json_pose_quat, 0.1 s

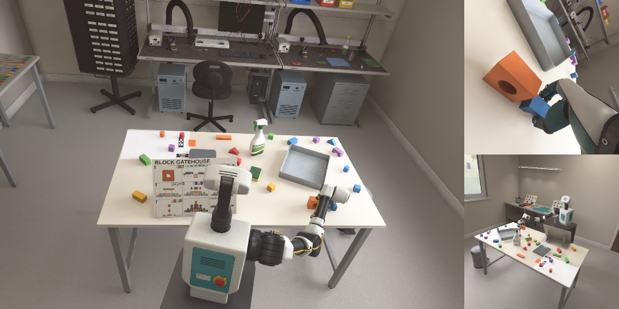R 624 -534 24, 4 -25 -97, 99 17 0, 31, tips 15 23 124, 24 68 125, 6 69 125, -10 43 56, -22 42 51. Base. Camera -594 -76 1256, 77 8 -63, 18 -98 10
{"arm": {"position": [0.624, -0.534, 0.024], "rotation": [0.098, 0.639, 0.758, -0.084], "gripper": 0.031, "thumb": [0.015, 0.023, 0.124], "index": [0.024, 0.068, 0.125], "middle": [0.006, 0.069, 0.125], "ring": [-0.010, 0.043, 0.056], "little": [-0.022, 0.042, 0.051]}, "base": [0.000, 0.000, 0.000]}

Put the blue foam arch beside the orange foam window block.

{"arm": {"position": [0.624, -0.534, 0.023], "gripper": 0.035, "thumb": [0.015, 0.019, 0.124], "index": [0.024, 0.071, 0.125], "middle": [0.006, 0.072, 0.125], "ring": [-0.011, 0.043, 0.055], "little": [-0.021, 0.042, 0.051]}}
